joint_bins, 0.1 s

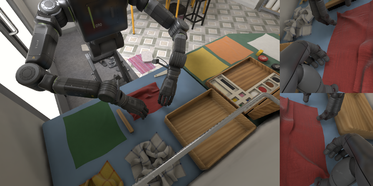R joints 71 36 -81 89 74 -48 -4, 533 -77 34, 0 0 -100, 57 82 0, 53, tips 15 13 124, 21 80 125, 4 81 125, -13 81 122, -27 83 109. L joints 58 33 -61 88 67 -59 -11, 536 91 30, 0 0 -100, -58 82 0, 52, tips 15 -13 125, 21 -80 125, 4 -80 125, -12 -81 122, -28 -83 109. Torso joints 267. Base. Camera 824 -219 663, -50 28 -82, 52 85 -2

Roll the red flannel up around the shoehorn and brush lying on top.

126 128 128 129 126 129 129 139 128 128 128 128 128 128 128 128 128 128 128 128 128 128 128 127 128 128 127 128 129 127 138 128 128 128 128 128 128 128 128 128 128 128 128 128 128 128 128 128 128 128
